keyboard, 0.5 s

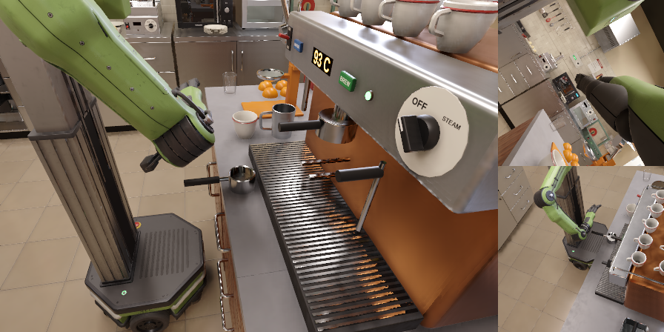R -105 286 555, 20 70 69, -40 -58 71, 14, tips 54 99 81, 28 132 107, 4 124 122, -17 129 110. Camera 488, 1 59 81, 100 -2 0

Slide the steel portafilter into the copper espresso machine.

> x14 thumb -19 -11 8 index 0 -12 7 middle 1 -39 -54 ring 5 -58 -54
